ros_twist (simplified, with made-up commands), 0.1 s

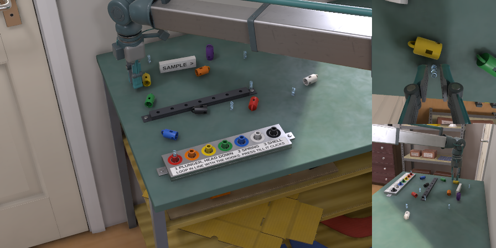R 778 -601 29, 1 0 -100, -34 94 0, 17. Base. Camera 742 738 1059, -5 -74 -67, -99 11 -5

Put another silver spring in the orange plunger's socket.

twist: {linear: {x: 0.000, y: 0.000, z: 0.000}, angular: {x: 0.00, y: 0.00, z: 0.00}}
gripper: {position: 0.007}
cmd_vel: {linear: {x: 0.000, y: 0.000}, angular: {z: 0.00}}
